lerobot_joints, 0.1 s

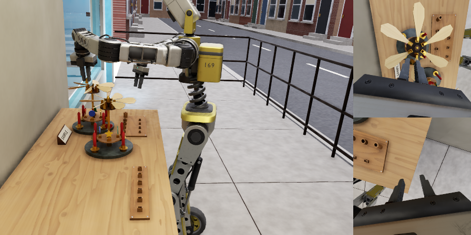R joints 84 80 -98 126 -100 68 4, 359 -290 152, 15 14 -98, 69 -73 0, 40. L joints 95 33 -88 82 -78 86 -42, 509 120 268, -1 -21 -98, -100 2 0, 14. Torso joints 468. Base. Camera -89 1555 610, 10 -94 -33, -99 -13 5
{"right_j1.pos": 84.3, "right_j2.pos": 79.9, "right_j3.pos": -98.1, "right_j4.pos": 126.1, "right_j5.pos": -99.9, "right_j6.pos": 67.8, "right_j7.pos": 4.0, "right_grip.pos": 37, "left_j1.pos": 94.8, "left_j2.pos": 33.3, "left_j3.pos": -87.8, "left_j4.pos": 82.4, "left_j5.pos": -78.3, "left_j6.pos": 86.3, "left_j7.pos": -41.9, "left_grip.pos": 13, "t1.pos": 467.7, "forward.pos": 0.0, "left.pos": 0.0, "turn_left.pos": 0.0}

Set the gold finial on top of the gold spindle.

{"right_j1.pos": 84.3, "right_j2.pos": 79.9, "right_j3.pos": -98.1, "right_j4.pos": 126.1, "right_j5.pos": -99.9, "right_j6.pos": 67.8, "right_j7.pos": 4.1, "right_grip.pos": 37, "left_j1.pos": 94.6, "left_j2.pos": 31.4, "left_j3.pos": -87.8, "left_j4.pos": 84.0, "left_j5.pos": -78.7, "left_j6.pos": 85.5, "left_j7.pos": -38.6, "left_grip.pos": 0, "t1.pos": 467.7, "forward.pos": -0.1, "left.pos": 0.0, "turn_left.pos": 0.0}
